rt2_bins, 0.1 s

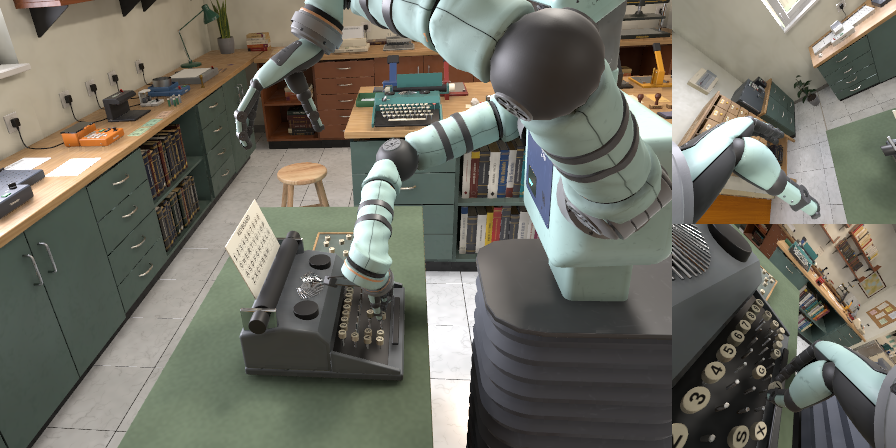R 364 -6 71, 0 0 -100, -31 -95 0, 4, tips 14 26 105, 14 49 106, 6 37 56. L 469 241 544, 0 0 -100, -87 -50 0, 81, tips 13 10 103, 18 -89 104, 3 -90 105. Base. Camera 306 888 746, 14 -88 -46, -99 -12 -7

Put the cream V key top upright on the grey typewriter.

0 128 128 126 128 128 126 255 128 128 128 128 128 128 128 128 128 128 128 128 128 128 128 0 128 128 128 128 128 128 128 128 128 128 128 128
